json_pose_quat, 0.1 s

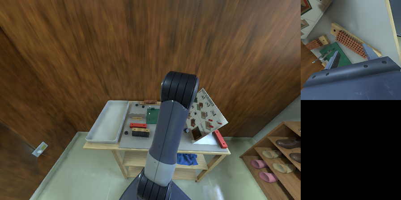R 201 -381 905, 18 -34 -92, -40 83 -38, 73. Base. Camera -1 89 1566, 54 -58 -61, -73 -68 0
{"arm": {"position": [0.201, -0.381, 0.905], "rotation": [0.051, -0.222, 0.955, -0.189], "gripper": 0.073}, "base": [0.000, 0.000, 0.000]}

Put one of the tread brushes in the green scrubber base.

{"arm": {"position": [0.206, -0.384, 0.906], "rotation": [-0.009, -0.313, 0.930, -0.192]}}
